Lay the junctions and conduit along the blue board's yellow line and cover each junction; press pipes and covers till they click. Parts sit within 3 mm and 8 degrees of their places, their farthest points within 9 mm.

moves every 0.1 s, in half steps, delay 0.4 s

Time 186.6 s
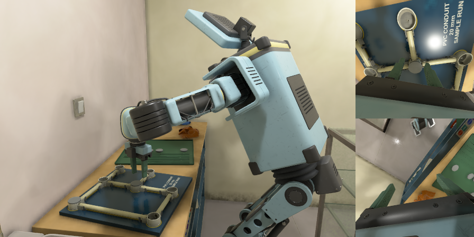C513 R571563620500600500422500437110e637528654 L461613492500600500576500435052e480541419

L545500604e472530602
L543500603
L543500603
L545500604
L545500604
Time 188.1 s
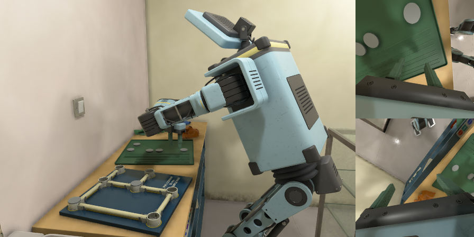C513 R571563620501600500422500437110e637528654 L497613575501600499576499435052e475561500

L512528527
L504520509
L499510502
hold
hold
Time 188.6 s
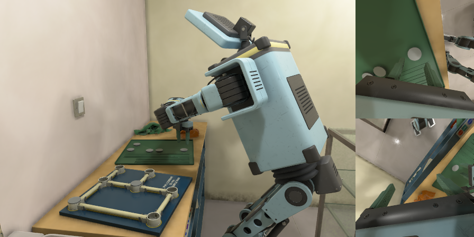C513 R571563620500600500422500437110e637528654 L506617596500600500576500435052e489560522

L500508500
L502520501
L502528501
L502528501
L500522500
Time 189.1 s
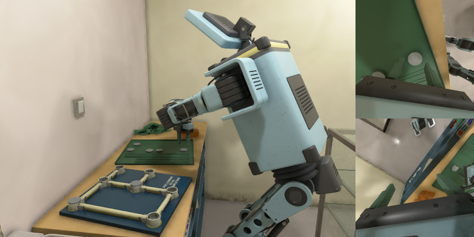C513 R571563620500600500422500437110e637528654 L507620598500600500576500435052e490561523

L500516500
L500508500
hold
hold
L500500500499500502479
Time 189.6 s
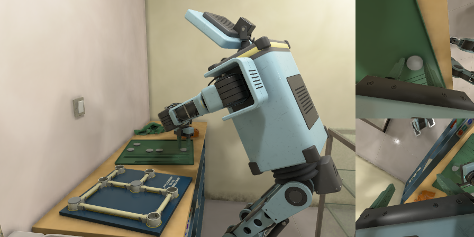C513 R571563620500600500422500437110e637528654 L507627598500600500576500435052e492564523

hold
hold
hold
hold
hold
L500486500
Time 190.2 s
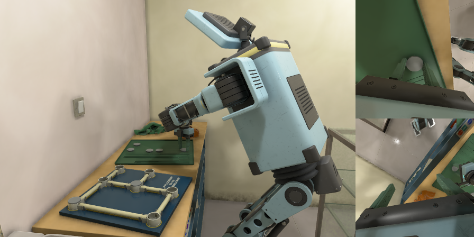C513 R571563620500600500422500437110e637528654 L507627598500600500576500435042e492564523

L499472497
L496452491
L490442476
L476444449
L462460421
L455478405
L454492403
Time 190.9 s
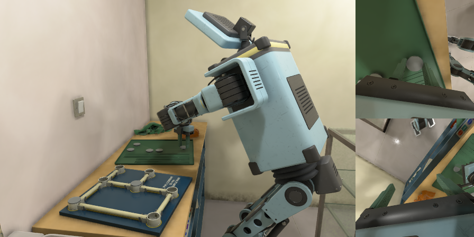C513 R571563620500600500422500437110e637528654 L507622597499600500576500435042e490562522

L455498401
L455500401
L453502400
L453502400
L453500400
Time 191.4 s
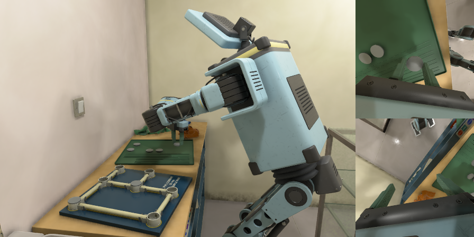C513 R571563620500600500422500437110e637528654 L497612577499600500576501435042e476560503

L454500403
L454500403
L455500401
L455500401
L455502405
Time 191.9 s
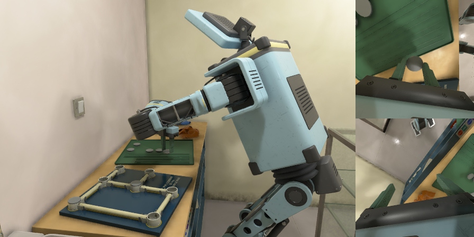C513 R571563620500600500422500437110e637528654 L486612553499600500576501435042e468558475

L461506416
L468510431
L478512453
L487512474498500499500
L494508490
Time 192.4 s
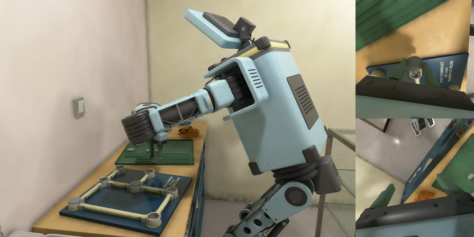C513 R571563620500600500422500437110e637528654 L473612527499600500576501435042e469553447

hold
hold
hold
L502508501
L503516502
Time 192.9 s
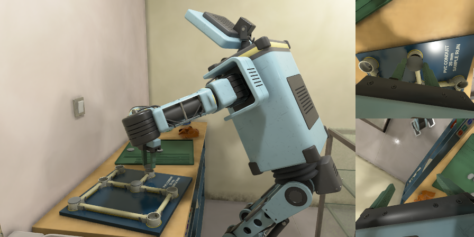C513 R571563620500600500422500437110e637528654 L467615514500600500576500435042e472550437

L503518499
L500516500
L500514500
L500508500501500498510
L500504500
L500504500500500500500
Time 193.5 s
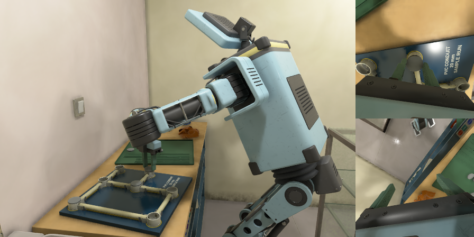C513 R571563620500600500422500437110e637528654 L467618514500600499576500435042e472551437

hold
hold
L500492500
L500486500500500500466
L500488500
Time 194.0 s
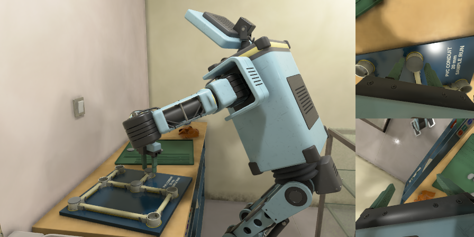C513 R571563620500600500422500437110e637528654 L467620514500600500576500435052e472552438

hold
hold
L500502500
L500512500
L500524500
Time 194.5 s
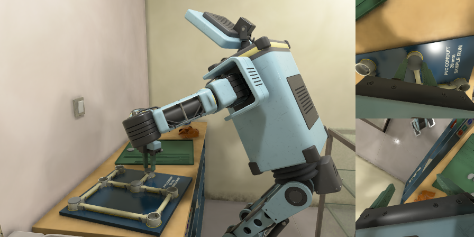C513 R571563620500600500422500437110e637528654 L467618514500600500576500435035e472551437

L500528500
L501536498
L501536498
L501534498
L501522498
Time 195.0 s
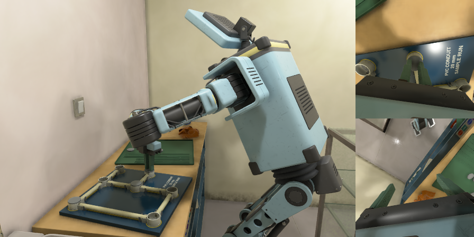C513 R571563620500600500422500437110e637528654 L467619514500600500576500435018e472552437

L501508498
L501504498
L501500498
hold
hold
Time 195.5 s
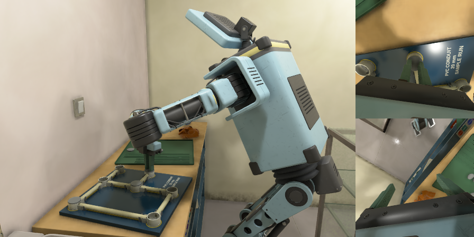C513 R571563620500600500422500437110e637528654 L467619514500600500576500435018e472552438

hold
L500500500500500500533
hold
hold
hold
hold
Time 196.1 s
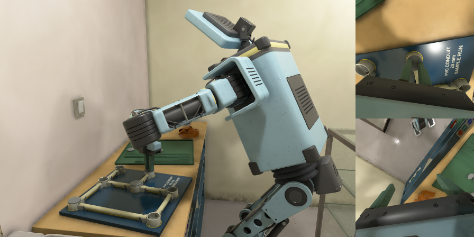C513 R571563620500600500422500437110e637528654 L467619514500600500576500435018e472552437

hold
L500494500
L500480500
L500474516
L501478547500504500500
L503486575500508500500
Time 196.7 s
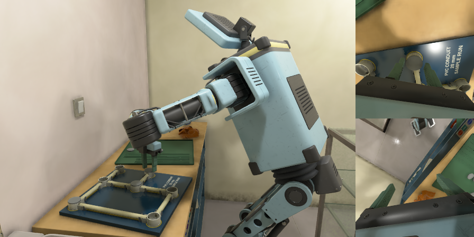C513 R571563620500600500422500437110e637528654 L467619514500600500576500435051e472552437

L504492594500510500500
L505496604500512500500e480514601
L503500608500512500500e485510607
L504500606500514500500
L507500605500514500500
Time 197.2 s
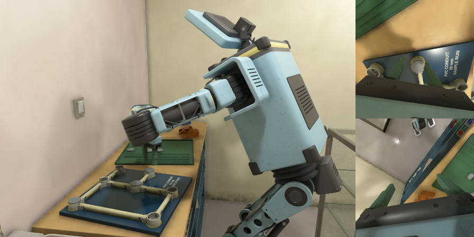C513 R571563620500600500422500437110e637528654 L468613522500600500574500433051e470553445

L506500607502514501500
L504500606502514501500
L504500606502514501500
L504500606500514500500
L505504604500512500500
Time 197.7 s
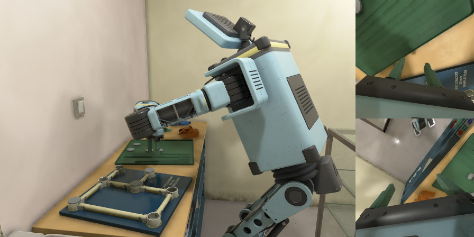C513 R571563620500600500422500437110e637528654 L469613551500600499566499425051e467556474

L505508604502512501500
L504516594502512501500
L501524579502508501500
L501528551502506501500
L501526526
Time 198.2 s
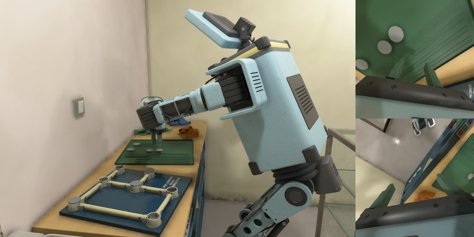C513 R571563620501600500422500437110e637528654 L471613579501600499556499417051e473555502

L500520509
L499510502
hold
hold
L499510502
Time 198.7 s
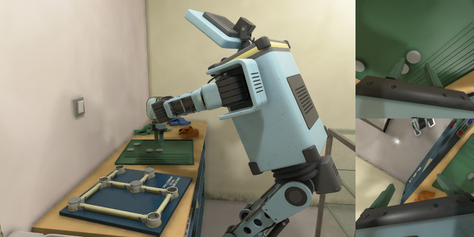C513 R571563620500600500422500437110e637528654 L472619597500600500550500413051e485554521

L500518504
L502526505
L501528503
L500524500
L500516500
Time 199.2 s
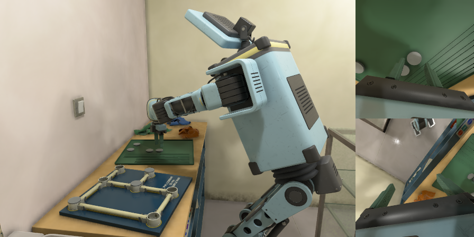C513 R571563620500600500422500437110e637528654 L472621597500600500550500413051e486555522

hold
L500502500
L500500500500502500480
hold
hold
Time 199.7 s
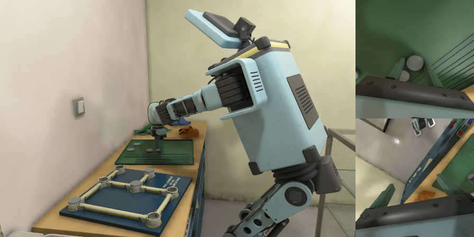C513 R571563620500600500422500437110e637528654 L472627598500600500550500413051e489557524

hold
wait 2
L500486500
L498470499
L494452490
L489442475
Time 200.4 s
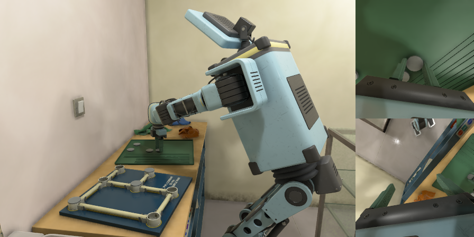C513 R571563620500600500422500437110e637528654 L472627598500600500549500413042e489557524

L474446448
L463460424
L456480408498498499500
L453492404
L454500403
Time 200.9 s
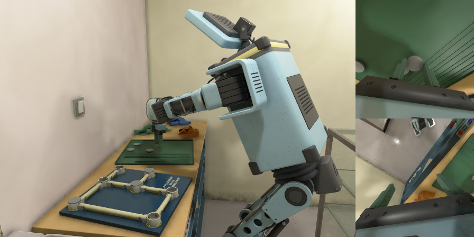C513 R571563620500600500422500437110e637528654 L471618596500600501549501413042e484553520

L454500403
L456500404
L455500405
L453500404
L453500404
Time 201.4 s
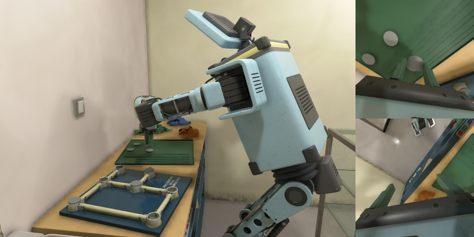C513 R571563620500600500422500437110e638528654 L459612573500600500550500413042e470552496

L454500403
L454502403
L456500404
L453500404
L453500404
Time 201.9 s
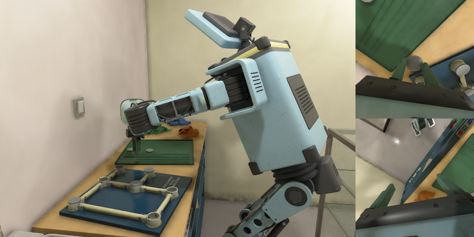C513 R571563620500600500422500437110e638528654 L446612547500600500550500413042e465551472

L455500405
L456500404
L457502406
L460506417
L469510434
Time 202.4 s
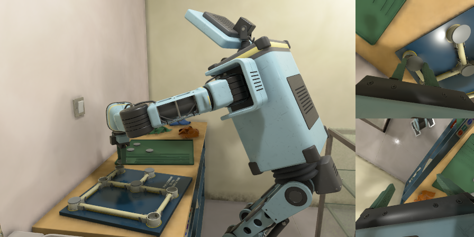C513 R571563620500600500422500437110e638528654 L434612521500600500550500413042e467548451

L479512456
L489512475
L496508491
hold
hold
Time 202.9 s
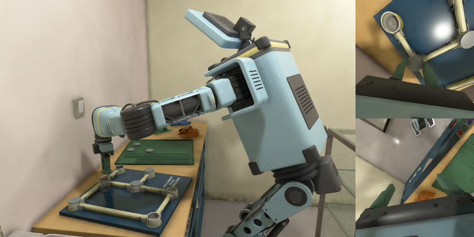C513 R571563620500600500422500437110e638528654 L423614498500600500550500413042e470546438

L499506502
L498512503
L500518504
L501518503
L501512498
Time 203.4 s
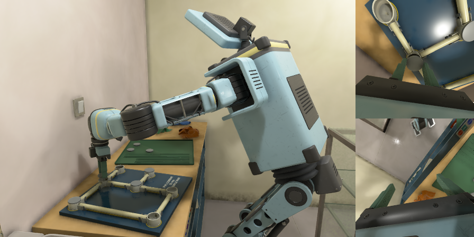C513 R571563620500600500422500437110e637528654 L421615495499600500550500413042e471546437

L499506497500500500510
L500504500
hold
hold
L500498500
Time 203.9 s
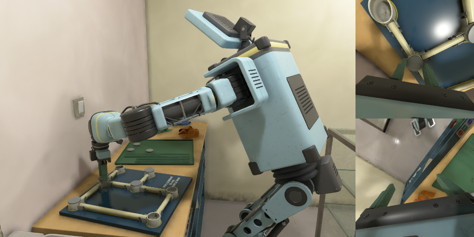C513 R571563620500600500422500437110e637528654 L421619495499600500550500413042e471547438

L500492500
L500486500500500500466
hold
hold
hold
L498500499
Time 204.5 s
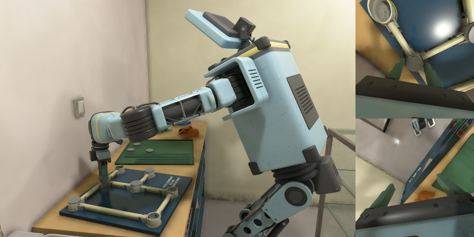C513 R571563620500600500422500437110e637528654 L421619495500600500550500413052e471547438

hold
L500502500
L500512500
L500524500
L500530500
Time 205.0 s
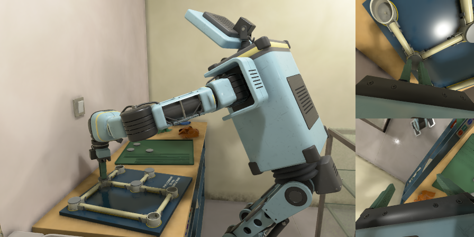C513 R571563620500600500422500437110e637528654 L421618495500600500550500413018e471547438

L501538498
L503538499
L503536499
L503524499
L503510499
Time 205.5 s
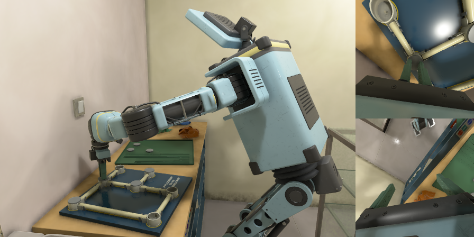C513 R571563620500600500422500437110e637528654 L421619495499600500550501413018e471547439

L503504499
L502500501
hold
L500500500
hold
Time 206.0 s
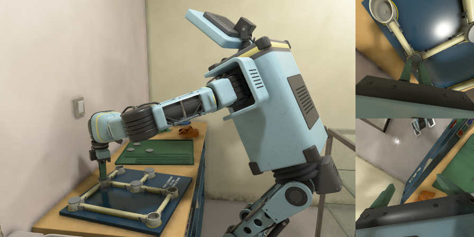C513 R571563620500600500422500437110e637528654 L421619495499600500550501413018e471547438

hold
L500500500500500500534
hold
hold
hold
hold
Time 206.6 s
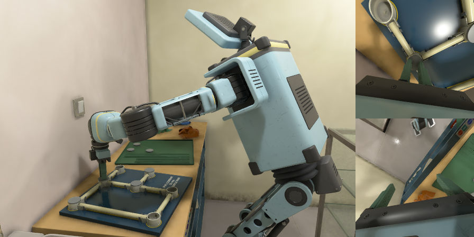C513 R571563620500600500422500437110e637528654 L421619495500600500550500413018e471547438

hold
L500494500
L500480500
L498474515
L495476545500498500500
L492486576500494500500
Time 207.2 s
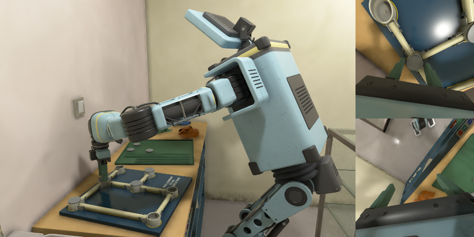C513 R571563620500600500422500437110e637528654 L421619495500600500550500413052e471547438

L487494596500494500500
L487500596500494500500
L490500586500494500500
L493500565500496500500
L495500541500498500500
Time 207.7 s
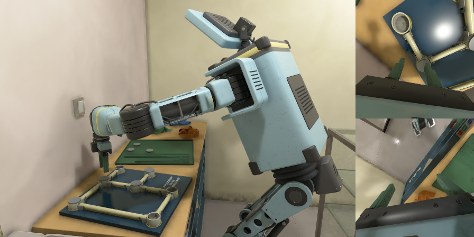C513 R571563620500600500422500437110e637528654 L419613507500600500552500414052e468547445

L497500521
hold
hold
L500500500
hold
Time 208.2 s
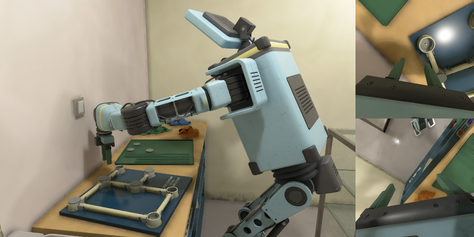C513 R571563620500600500422500437110e637528654 L417613525500600500555500416052e465549464

B501499500
B502495499
B505490498
B508485497
B511481497
B513476496
B515472495
